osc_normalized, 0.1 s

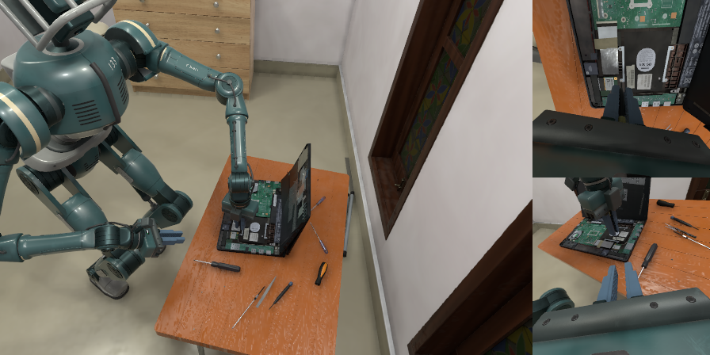R 393 -85 134, 52 71 -48, 80 -60 -1, 14. L 504 92 68, 1 0 -100, 99 14 1, 9. Base. Camera 894 -559 1069, -30 64 -71, 88 47 5

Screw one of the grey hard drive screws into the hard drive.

[0.000, 0.000, 0.000, 0.000, 0.000, 0.000, 0.75, 0.000, 0.000, 0.000, -0.004, -0.007, 0.357, 1.00, 0.000, 0.000, 0.000]
